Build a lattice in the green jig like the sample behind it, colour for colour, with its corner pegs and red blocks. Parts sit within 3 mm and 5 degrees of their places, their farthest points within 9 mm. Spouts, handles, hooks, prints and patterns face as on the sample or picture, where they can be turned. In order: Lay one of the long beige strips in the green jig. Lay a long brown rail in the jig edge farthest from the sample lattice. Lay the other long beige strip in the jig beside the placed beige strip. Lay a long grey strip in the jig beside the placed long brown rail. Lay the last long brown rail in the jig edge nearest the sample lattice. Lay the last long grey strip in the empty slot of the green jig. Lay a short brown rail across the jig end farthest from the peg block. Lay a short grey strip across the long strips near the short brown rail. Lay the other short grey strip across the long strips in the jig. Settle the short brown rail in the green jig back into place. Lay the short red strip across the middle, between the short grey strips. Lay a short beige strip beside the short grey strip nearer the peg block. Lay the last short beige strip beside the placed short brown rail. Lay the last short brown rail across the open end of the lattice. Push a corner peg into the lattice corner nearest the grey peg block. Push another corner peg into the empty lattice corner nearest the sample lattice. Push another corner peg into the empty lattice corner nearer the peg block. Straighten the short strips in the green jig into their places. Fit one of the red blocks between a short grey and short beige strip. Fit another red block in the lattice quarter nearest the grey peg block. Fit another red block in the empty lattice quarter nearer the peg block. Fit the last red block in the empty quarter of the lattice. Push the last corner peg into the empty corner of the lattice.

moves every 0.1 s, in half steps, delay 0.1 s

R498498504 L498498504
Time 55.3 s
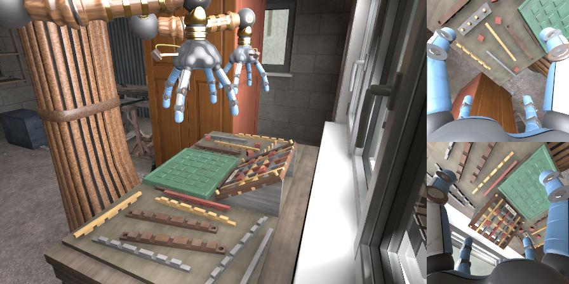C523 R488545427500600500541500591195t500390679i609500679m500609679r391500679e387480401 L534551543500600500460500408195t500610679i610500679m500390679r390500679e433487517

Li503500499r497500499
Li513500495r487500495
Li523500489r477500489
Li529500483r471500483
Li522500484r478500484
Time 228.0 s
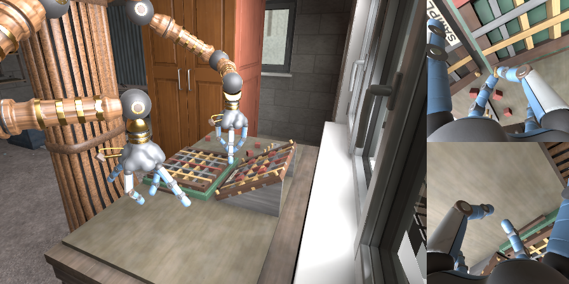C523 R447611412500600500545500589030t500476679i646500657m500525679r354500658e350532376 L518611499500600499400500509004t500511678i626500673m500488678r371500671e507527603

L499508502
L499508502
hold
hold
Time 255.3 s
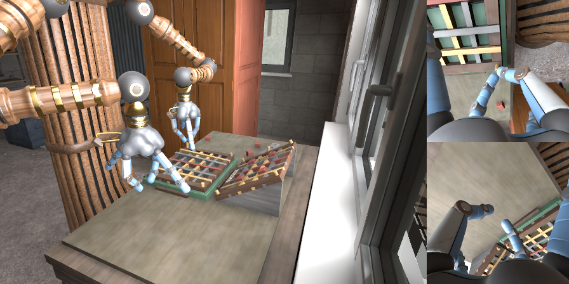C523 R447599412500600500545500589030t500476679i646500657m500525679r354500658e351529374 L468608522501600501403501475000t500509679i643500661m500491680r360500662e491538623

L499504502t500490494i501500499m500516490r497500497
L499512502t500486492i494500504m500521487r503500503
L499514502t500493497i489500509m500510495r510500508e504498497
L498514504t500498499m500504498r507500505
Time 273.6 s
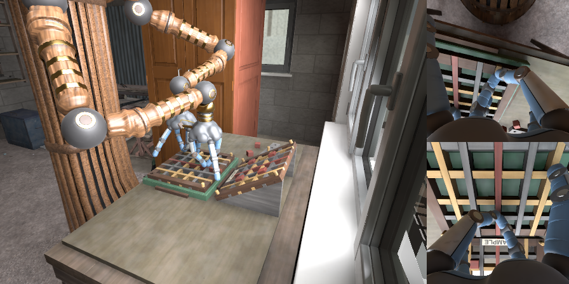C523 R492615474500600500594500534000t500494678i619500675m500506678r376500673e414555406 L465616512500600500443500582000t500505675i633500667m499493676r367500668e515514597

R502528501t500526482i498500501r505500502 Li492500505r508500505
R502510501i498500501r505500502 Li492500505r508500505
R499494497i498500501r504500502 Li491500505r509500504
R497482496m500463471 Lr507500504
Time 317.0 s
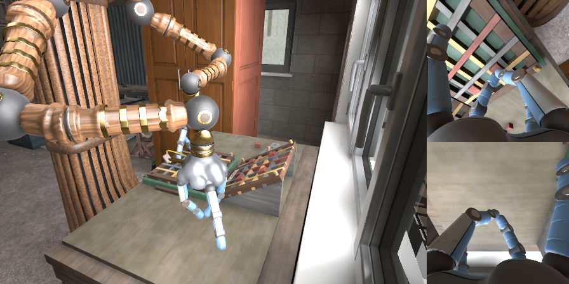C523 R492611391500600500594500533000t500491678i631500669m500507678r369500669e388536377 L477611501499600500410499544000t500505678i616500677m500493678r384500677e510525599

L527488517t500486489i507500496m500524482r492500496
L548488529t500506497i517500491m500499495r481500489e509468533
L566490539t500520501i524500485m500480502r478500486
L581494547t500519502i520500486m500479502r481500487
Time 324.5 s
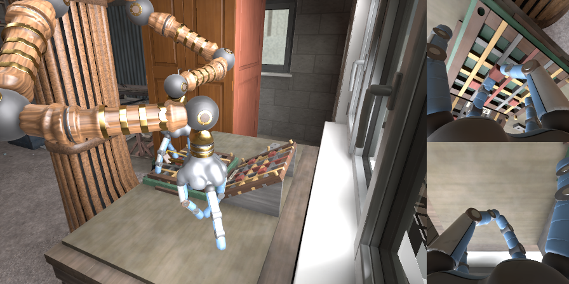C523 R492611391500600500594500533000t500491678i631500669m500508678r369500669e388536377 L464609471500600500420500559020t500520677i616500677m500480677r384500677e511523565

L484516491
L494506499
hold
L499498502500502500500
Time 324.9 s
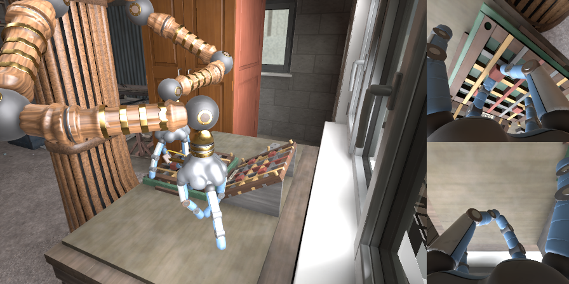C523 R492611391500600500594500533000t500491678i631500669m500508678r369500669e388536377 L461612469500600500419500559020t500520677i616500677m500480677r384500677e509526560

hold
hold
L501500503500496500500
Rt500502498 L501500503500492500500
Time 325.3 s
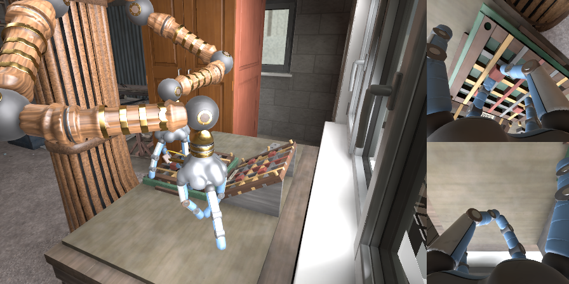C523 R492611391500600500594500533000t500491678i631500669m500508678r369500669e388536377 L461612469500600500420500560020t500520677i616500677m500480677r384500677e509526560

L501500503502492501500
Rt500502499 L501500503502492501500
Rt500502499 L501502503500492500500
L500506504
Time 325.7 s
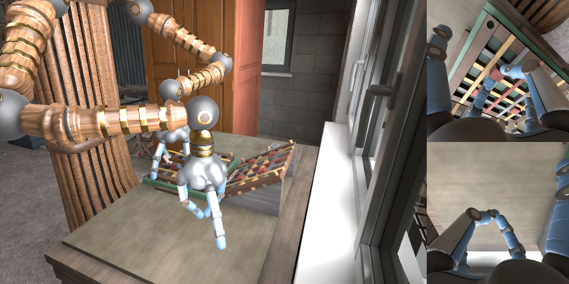C523 R492611391500600500594500533000t500491678i631500669m500508678r369500669e388536377 L462612469499600501416498554020t500520677i616500677m500480677r384500677e508527560

L500508504
L500506504
L500506504
L500508504
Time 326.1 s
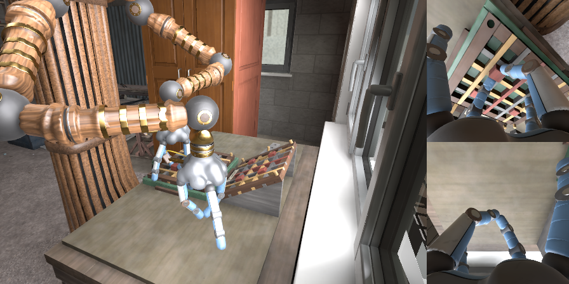C523 R492611391500600500594500533000t500491678i631500669m500508678r369500669e388536377 L462614469499600501416499554020t500520677i616500677m500480677r384500677e508528561

L498508504
hold
hold
hold
L501498503t500488493m498518490
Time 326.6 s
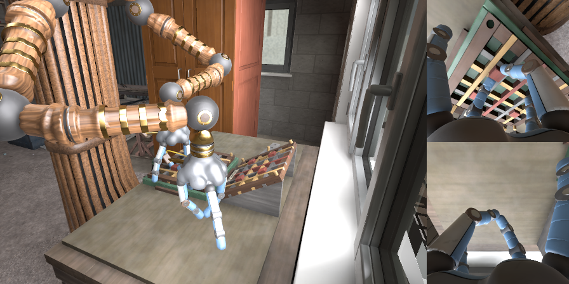C523 R492611391500600500594500533000t500491678i631500669m500508678r369500669e388536377 L462615469499600501416499554020t500520677i616500677m500480677r384500677e507529561

Lt500501500m500501500
Lm500499500
L498496504t500501500
L498488504e505490496
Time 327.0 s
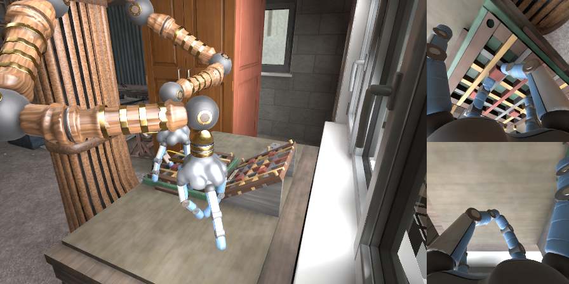C523 R492611391500600500594500533000t500491678i631500669m500508678r369500669e388536377 L462615469499600501416499554025t500523678i616500677m501478678r384500677e507529561

L499480502e507486495
L496478500t500499499
L496480500t500499500i507500497m500499500r493500497
L497488501t500501501i517500491m500498501r483500491
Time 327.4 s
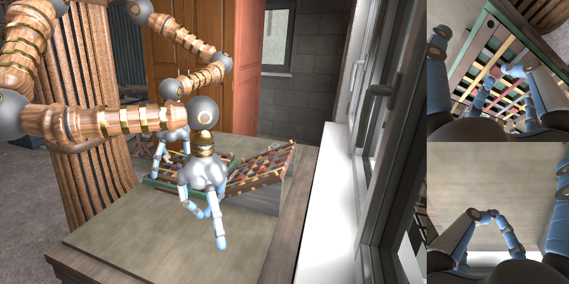C523 R492611391500600500594500533000t500491678i631500669m500508678r369500669e388536377 L461611469499600501416499554024t500522677i617500676m501479678r383500676e509527561

Lt500502501i517500490m500497501r483500490
L499498502i516500489r484500489
Li515500489r485500489
hold
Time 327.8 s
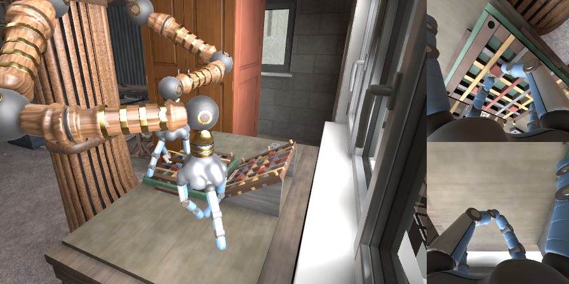C523 R492611391500600500594500533000t500491678i631500669m500508678r369500669e388536377 L461610469499600501416499554028t500524678i639500663m501476679r361500663e509526561

Li507500494r493500494
hold
hold
L500500504t500501500
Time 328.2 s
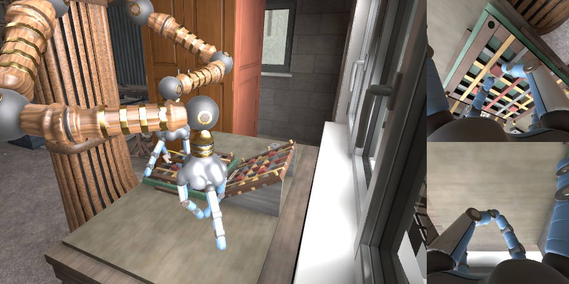C523 R492611391500600500594500533000t500491678i631500669m500508678r369500669e388536377 L461610469499600501416499554029t500524678i645500658m501476679r355500658e509526561

hold
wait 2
Lt500496500m499505500
L499498502
Lt500496500m500505500
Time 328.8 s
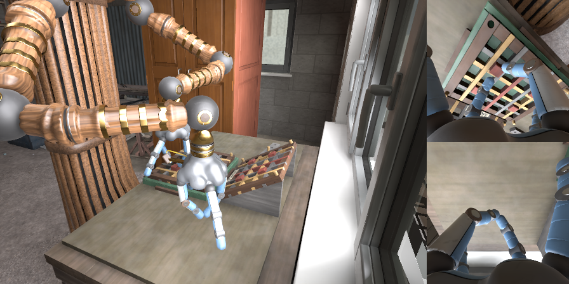C523 R492611391500600500594500533000t500491678i631500669m500508678r369500669e388536377 L462610469499600501416499554028t500524678i645500658m500477679r355500658e509527561

Lt500496501m500505500
Lt500496501m500505500
Lt500495500m500506500
Lt500494500m500506500
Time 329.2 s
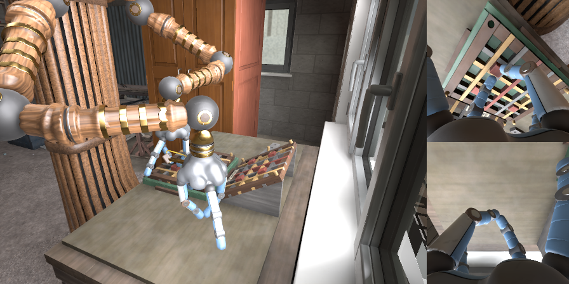C523 R492611391500600500594500533000t500491678i631500669m500508678r369500669e388536377 L462610469499600501416499554016t500518679i645500658m500483679r355500658e509527561

Lt500494500m500506500
Lt500494500m500506500
Lt500494499m500506499
L499502502t500498499m500503498
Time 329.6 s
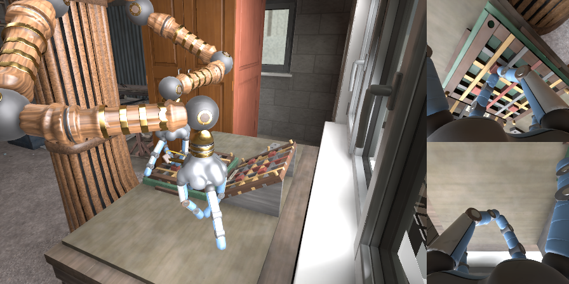C523 R492611391500600500594500533000t500491678i631500669m500508678r369500669e388536377 L462610469499600501416499554000t500510679i645500658m500490680r355500658e509527561

L497508501t500492496i498500502m500512493r502500503
L498510504t500490494i493500506m500516491r507500506
L499512506t500483489i492500506m500525483r508500506
L501514507t500475482i492500506m500536471r508500506
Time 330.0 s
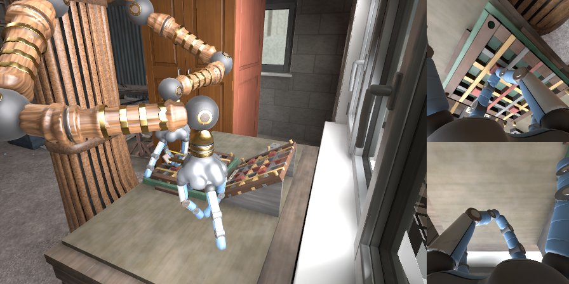C523 R492611391500600500594500533000t500491678i631500669m500508678r369500669e388536377 L462612469499600501416499554000t500508678i643500660m500493678r357500660e508527561

L500514504i492500506r508500506
L498514504i492500505r508500505
L498516504i492500505r508500505
L498508504i492500505r508500505
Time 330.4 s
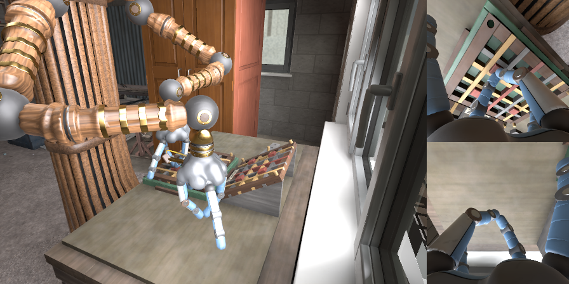C523 R492611391500600500594500533000t500491678i631500669m500508678r369500669e389536377 L462613469499600501416499554000t500507678i631500668m500494678r369500668e508528561

L498494504i492500504r508500505
L498486504i492500504r508500504e505490498
L498488504i493500504r508500504
Lr507500504
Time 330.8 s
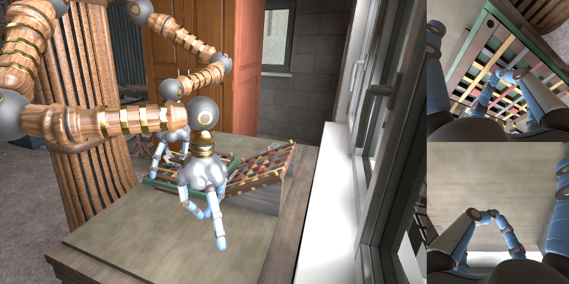C523 R492611391500600500594500533000t500491678i631500669m500508678r369500669e389536377 L462611469499600501416499554000t500507678i623500673m500494678r377500673e508527561

Li496500503
Li496500502
L505494507t500479485i500501500m500531476r498500499
L515486515500496500500t500491493i513500493m500515488r486500492
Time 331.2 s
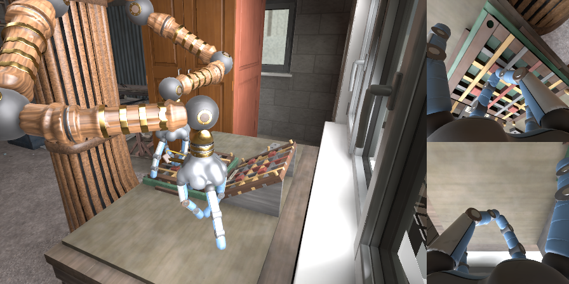C523 R492611391500600500594500533000t500491678i631500669m500508678r369500669e388535377 L462611469499600501416499554000t500507678i617500676m500494678r384500677e509527561

L530484528500492500500t500506499i521500487m500495498r478500487
L549486548500490500500t500512501i524500484m500487501r479500486
L566490562500490500500i518500487r484500488e518482579
L576496569500490500500i509500493r490500492e517478585
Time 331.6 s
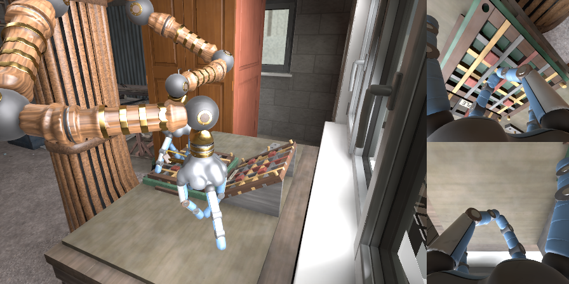C523 R492611391500600500594500533000t500491678i631500669m500508678r369500669e388535377 L470608477499600501413499548009t500516678i640500662m500487677r362500664e512524574

L578498570500488500500t500501500i503500497e513478587
L578500573500488500500e507478586
L579500571500490500500e502478583
L579498571500488500500t500499500m500501500e499476580
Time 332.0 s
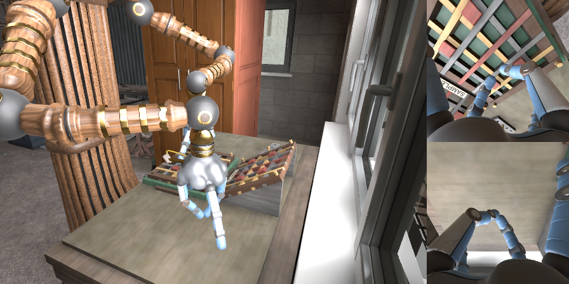C523 R492611391500600500594500533000t500491678i631500669m500508678r369500669e388535377 L488608493499600500409499541018t500519678i645500658m500481679r354500658e513519595

L577498572501488498500
L578498573501490498500
L579500571500488500500
L579500571500488500500e490476563
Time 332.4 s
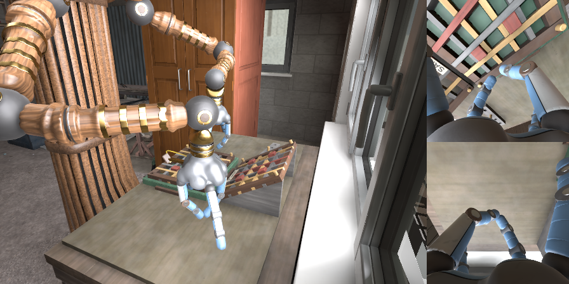C523 R492611391500600500594500533000t500491678i631500669m500508678r369500669e388536377 L503608506499600500406499534016t500518678i646500657m500482679r354500658e512516608

L579498571501488498500
L579498571501488498500
L580500570501488498500
L583498564500490500500e492480535
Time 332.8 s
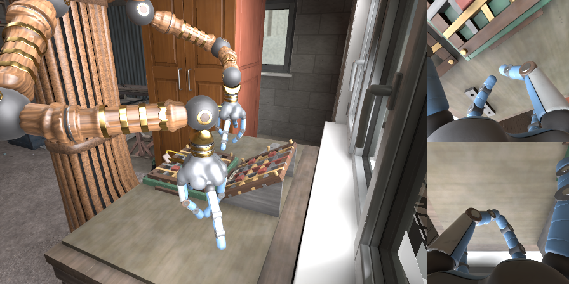C523 R492611391500600500594500533000t500491678i631500669m500508678r369500669e388536377 L521608522499600500403499525016t500518678i646500657m500482679r354500658e509511622

L588498551500490500500e500480516
L596498533501488498500e507488495
L599500507501488498500e516494470
L597500481501488498500e526498446
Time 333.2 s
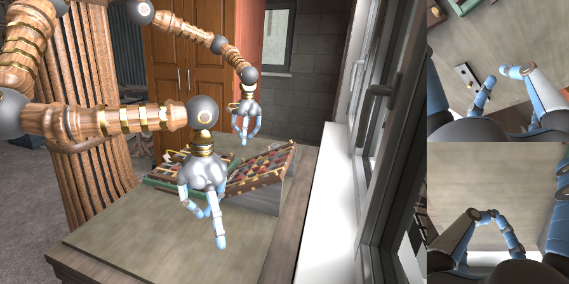C523 R492611391500600500594500533000t500491678i631500669m500508678r369500669e388535377 L541608533499600500401499517016t500518678i646500657m500482679r354500658e508508627

L589502467499490497500e528502433
L578506463499490497500e524506431
L557512472499492497500e519508442
L529520484
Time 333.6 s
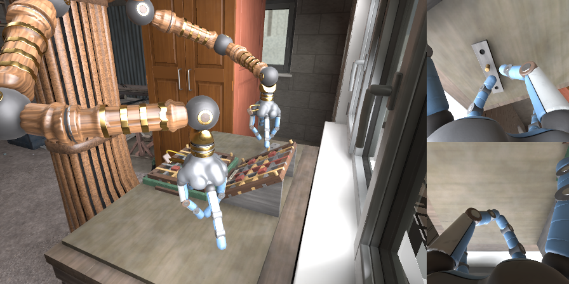C523 R492611391500600500594500533000t500491678i631500669m500508678r369500669e388535377 L563609526499600500400499508016t500518678i646500657m500482679r354500658e514508612

L510518494499498497500
hold
hold
L497500501501500498500
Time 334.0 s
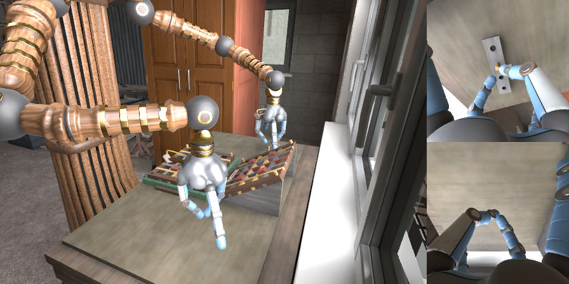C523 R492611391500600500594500533000t500491678i631500669m500508678r369500669e388536377 L566612525499600500400499507016t500518678i646500657m500482679r354500658e514509611

L497500501
hold
L497502501
L497510501
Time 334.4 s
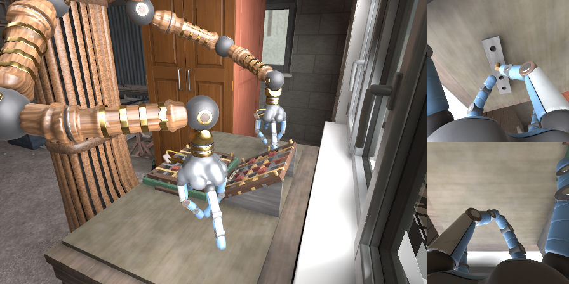C523 R492611391500600500594500533000t500491678i631500669m500508678r369500669e388536377 L566612525500600500400500507016t500518678i646500657m500482679r354500658e514509610

L495518502
L496520503
L497520501
L497518501
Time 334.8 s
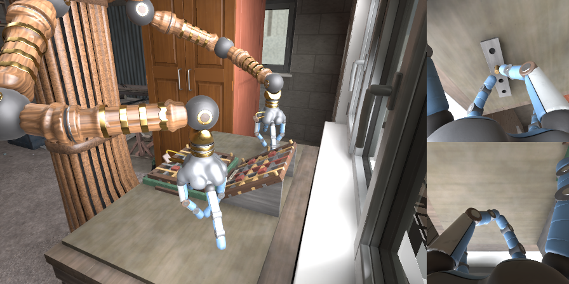C523 R492611391500600500594500533000t500491678i631500669m500508678r369500669e388536377 L565616525500600500400500507016t500518678i646500657m500482679r354500658e513511610

L497512501
L499504502
hold
hold
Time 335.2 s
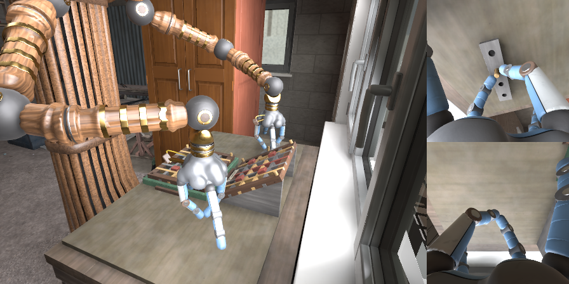C523 R492611391500600500594500533000t500491678i631500669m500508678r369500669e388536377 L565619525500600500400500507016t500518678i646500657m500482679r354500658e513513609

Lt500498500m500502500
Lt500496500m500505500
Lt500496500
Lt500496500m500505500
Lt500500499m500501499
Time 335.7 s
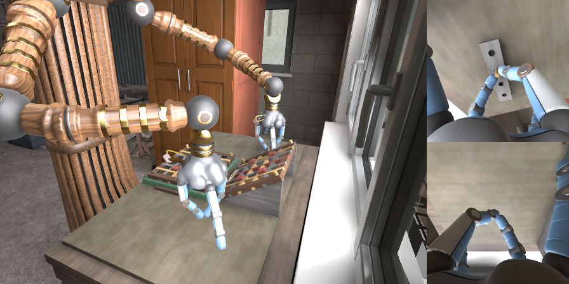C523 R492611391500600500594500533000t500491678i631500669m500508678r369500669e388536377 L565619525500600500400500507009t500514679i646500657m500486680r354500658e513513609

Lt500491495i497500503m500515491r503500503
Lt500482488i494500505m500527481r507500506
Lt500476484i492500506m500534474r507500506
L497496501i492500506r508500506
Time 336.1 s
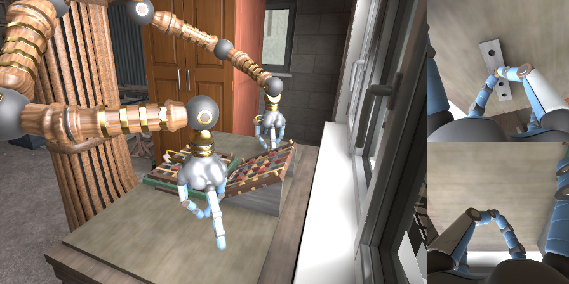C523 R492611391500600500594500533000t500491678i631500669m500508678r369500669e388536377 L565619525500600500400500507005t500513678i642500661m500488678r359500662e513513609

L497482501i492500506r508500506
L497464501i492500505r508500506
L489444496i492500505r508500505e511470506
L475430491i492500505r508500505e511464509
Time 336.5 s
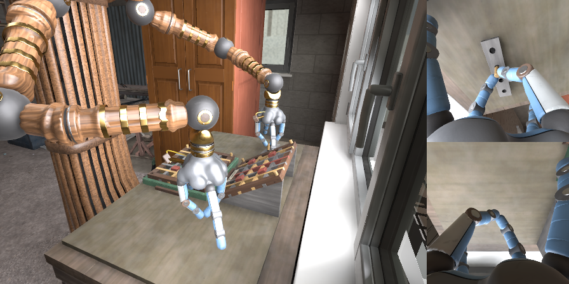C523 R492611391500600500594500533000t500491678i631500669m500508678r369500669e388536377 L565614525500600500400500507005t500512677i631500668m500488678r368500669e513511610

L454436479i492500505r507500504e508472507
L432454469i492500504r507500504e505488498
L415474460i492500504r506500503e504502489
L404490454500502500500i493500504r505500502e502510483
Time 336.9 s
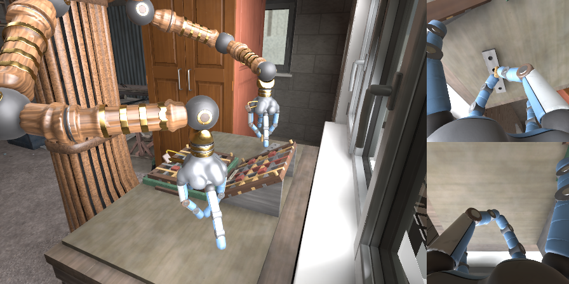C523 R492611391500600500594500533000t500491678i631500669m500508678r369500669e388535377 L554602519501600500400501506005t500512677i622500674m500488678r377500674e515505613

L401498452e502514476
L403498453i497500502r504500502e502518471
L403498453e502520467
L400500454e502520463
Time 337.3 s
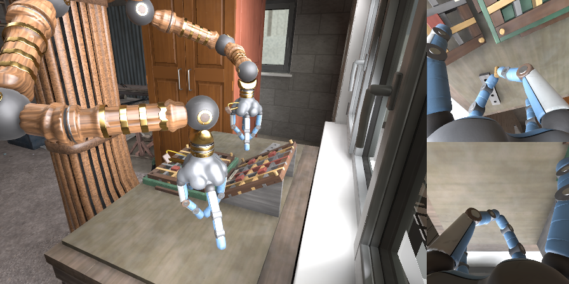C523 R492611391500600500594500533000t500491678i631500669m500508678r369500669e388536377 L530601507501600500400501507005t500512677i616500677m500488678r383500677e515509608

L402500455501502503500e503520458
L402500455e501524453
L402498455e500524450
L403498453e498526446
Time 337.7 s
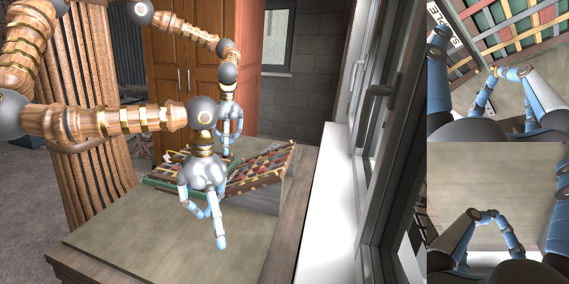C523 R492611391500600500594500533000t500491678i631500669m500508678r369500669e388536377 L511601498500600501400500508005t500512677i616500677m500488678r384500677e515512601

L403500453e496526441
L403500453e495524438
L402498455499502502500e493526434
L402498455e490526431
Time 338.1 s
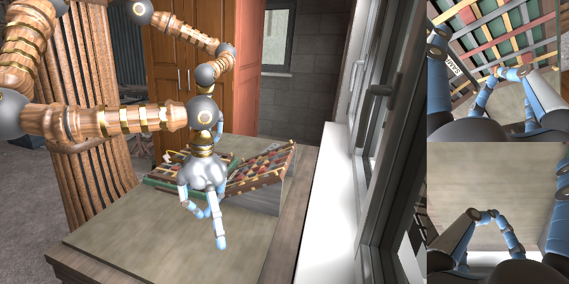C523 R492611391500600500594500533000t500491678i631500669m500508678r369500669e388535377 L489601487500600501400500508005t500512677i616500677m500488678r384500677e515517588

L402500455e486526426
L402500455e484526422
L402498455e478526419
L402498455e474526419
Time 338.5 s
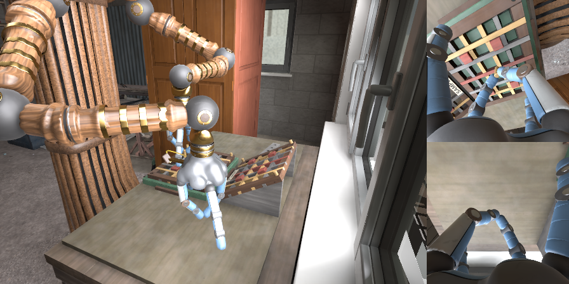C523 R492611391500600500594500533000t500491678i631500669m500508678r369500669e388536377 L468601476500600501400500509005t500512677i616500677m500488678r384500677e512523572

L403500456e469524419
L405508457e465526419
L417520461498502499500
L432530469
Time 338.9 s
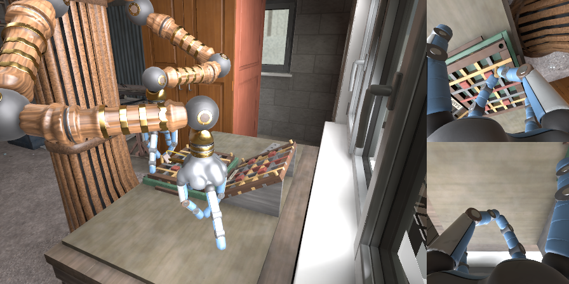C523 R492611391500600500594500533000t500491678i631500669m500508678r369500669e388536377 L447603465500600501400500509005t500512677i616500677m500488678r384500677e506529554

L460534482
L481534494
L495520502
hold
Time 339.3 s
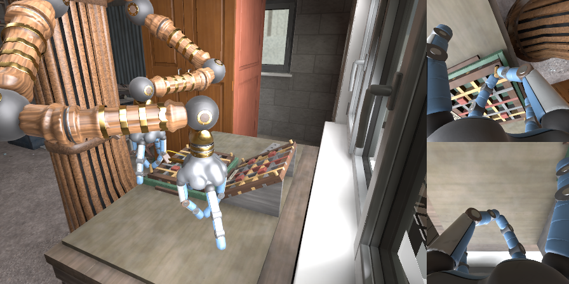C523 R492611391500600500594500533000t500491678i631500669m500508678r369500669e389536377 L439610461500600501400500510005t500512677i616500677m500488678r384500677e499534546

hold
hold
hold
L501500503499500502500
L500502504
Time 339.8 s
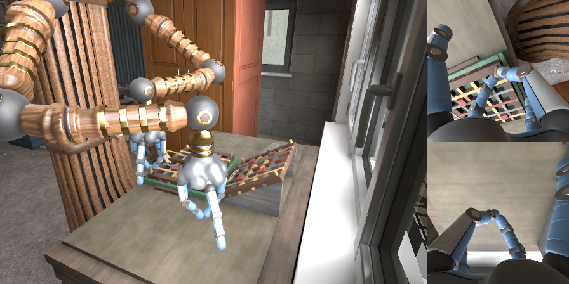C523 R492611391500600500594500533000t500491678i631500669m500508678r369500669e389536377 L439610462500600500400500510005t500512677i616500677m500488678r384500677e499534546

L500506504
L499506502e500496496
L499506502
L499508502
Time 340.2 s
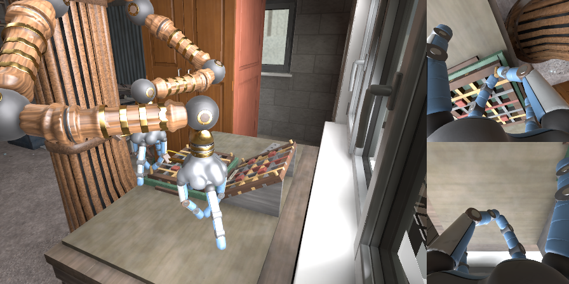C523 R492611391500600500594500533000t500491678i631500669m500508678r369500669e389536377 L440611462499600500400499510004t500512677i616500677m500488678r384500677e499534547

L499508502
hold
L498502504
hold
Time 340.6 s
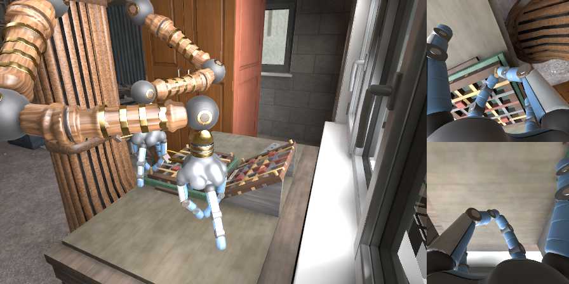C523 R492611391500600500594500533000t500491678i631500669m500508678r369500669e389536377 L440612462499600500400499510004t500512677i616500677m500488677r384500677e499535547

hold
L499500502t500483489m500526483r501500500
Lt500494497m500509495r501500500
Lt500501500m500499500r499500500
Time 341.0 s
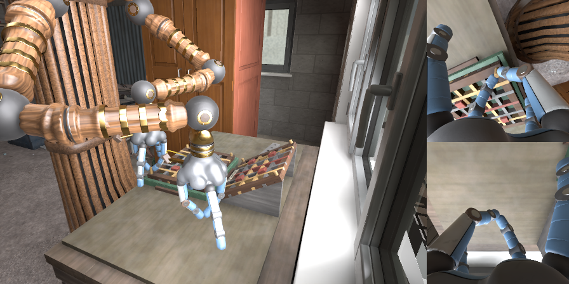C523 R492611391500600500594500533000t500491678i631500669m500508678r369500669e389536377 L440612462499600500400499510005t500512677i616500677m500488678r384500677e499535547

L498498504t500501500r499500500
L498490504t500501499m500499499
L499480502m500500499
L497476501
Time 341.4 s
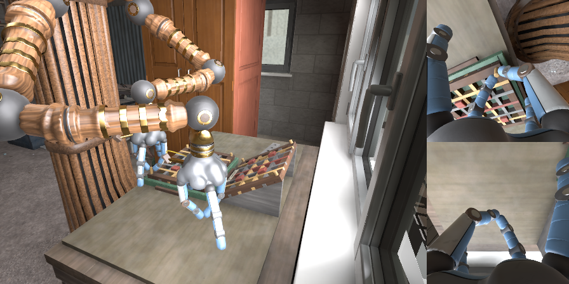C523 R492611391500600500594500533000t500491678i631500669m500508678r369500669e389536377 L440612462499600500400499510009t500514678i616500677m500485678r383500677e499535547

Rm500497499 L497480501i504500498m500499500r497500498
L497488501t500502501i517500491m500498501r484500491
Rm500497498 Lt500503502i517500490m500498501r483500490
L499498502i516500490m500498501r484500490
